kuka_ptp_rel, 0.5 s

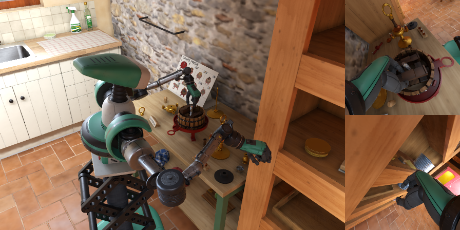R joints 92 81 -79 119 34 -74 74, 555 -399 1060, 36 -21 -91, 79 -45 42, 18, tips 15 24 124, 15 70 126, 6 43 74, -10 40 66, -21 39 60. L joints 52 45 -21 71 81 -98 -54, 531 346 906, -19 3 -98, -42 90 11, 11, tips 16 -29 124, 16 -65 125, 6 -45 62, -10 -42 56, -22 -42 51. Torso joints 245. Base. Camera -86 -1150 1889, 26 80 -55, 95 -32 -1

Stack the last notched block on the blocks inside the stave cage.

R: PTP_REL {A1 -0.01, A2 -0.01, A3 -0.01, A4 -0.05, A5 0.00, A6 0.04, A7 -0.01}
R: GRIP(17.8)
L: PTP_REL {A1 -1.60, A2 -0.12, A3 0.00, A4 -0.73, A5 -0.30, A6 1.51, A7 -1.51}
L: GRIP(0.0)
